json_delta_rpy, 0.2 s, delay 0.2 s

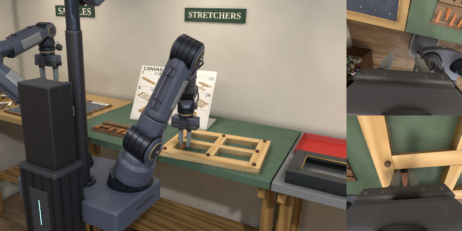R 359 -208 19, -1 0 -100, 13 -99 0, 21. L 202 397 240, 0 0 -100, 12 -99 0, 59. Base. Camera -840 -816 560, 83 46 -30, 49 -87 2

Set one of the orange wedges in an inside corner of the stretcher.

{"right": {"grip": 0.16}}
